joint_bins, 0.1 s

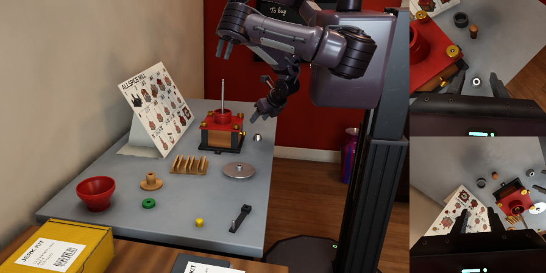R joints 144 66 -123 109 -80 25 80, 479 -297 301, 24 20 -95, -79 60 -7, 40. L joints 105 -5 -116 127 -52 -43 -12, 303 -123 92, 44 -46 -77, -72 -69 0, 52. Torso joints 703. Base. Camera 252 1127 553, 19 -90 -40, -98 -21 -1

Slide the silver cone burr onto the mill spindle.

128 128 128 128 128 128 128 93 125 126 124 126 132 125 125 120 128 128 128 128
